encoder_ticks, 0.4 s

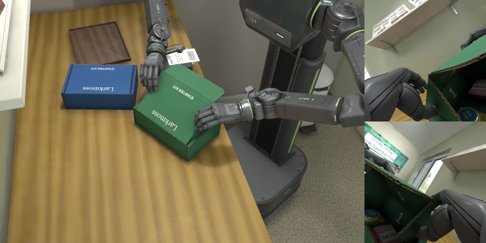R joints 58 66 -86 120 -44 -15 124, 506 -115 115, 43 55 -71, 63 38 67, 35, tips 12 17 104, 18 65 106, 3 64 105, -11 59 102, -23 62 92. L joints 83 59 -114 128 -27 -40 118, 499 96 118, 48 -44 -76, -73 29 -62, 35, tips 13 -16 104, 18 -63 105, 3 -63 105, -10 -64 102, -23 -66 92. Torso joints 710. Base. Camera 1058 618 958, -45 -50 -74, -75 66 1
2705,2794,1075,3410,1544,1882,3456,35,12,17,104,18,65,106,3,64,105,-11,59,102,-23,62,92,2992,2721,747,3501,1741,1594,3389,35,13,-16,104,18,-63,105,3,-63,105,-10,-64,102,-23,-66,92,710,0,0,2048

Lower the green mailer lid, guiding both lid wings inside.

2959,2788,851,3377,1591,1993,3499,36,13,15,104,18,64,105,3,64,105,-11,60,102,-23,61,92,3189,2704,637,3495,2018,1722,3257,37,13,-14,104,17,-65,106,4,-64,105,-10,-64,102,-23,-66,92,710,0,0,2048
